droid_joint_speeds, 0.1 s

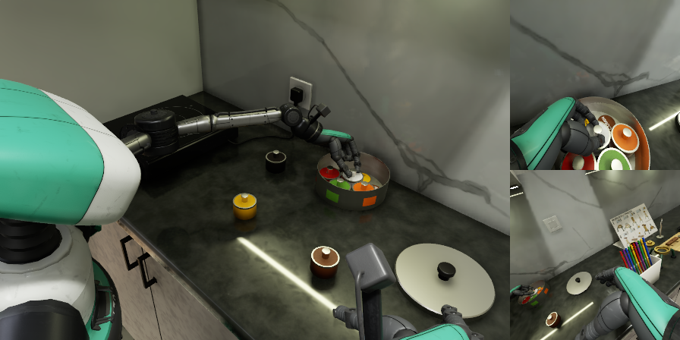R joints 44 62 12 129 -96 83 -99, 454 -220 1170, 22 77 -59, 95 -31 -5, 96, tips 15 -12 123, 21 106 124, 4 106 125, -13 107 122, -28 104 102. L joints 86 52 -72 61 96 -41 34, 735 324 939, 22 -62 -75, -94 -34 0, 7, tips 16 -32 125, 16 -64 126, 7 -44 65, -10 -42 58, -22 -41 52. Torso joints 198. Base. Camera 223 -429 1552, 25 78 -58, 95 -30 1

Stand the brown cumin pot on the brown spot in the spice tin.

[0.00, 0.00, 0.00, 0.00, 0.00, 0.00, 0.00, 0.00, 0.000, 0.000, 0.000, 0.000, 0.000, 0.000, 0.000, 0.000, 0.000, 0.000, 0.000, 0.000, 0.000, 0.000, 0.000, 0.00, 0.00, 0.00, 0.00, 0.00, 0.00, 0.00, 0.85, 0.000, -0.010, -0.010, -0.002, 0.013, -0.010, 0.000, 0.010, 0.010, 0.000, 0.010, 0.020, 0.000, 0.000, 0.020, 0.000, 0.000, 0.000, 0.00]
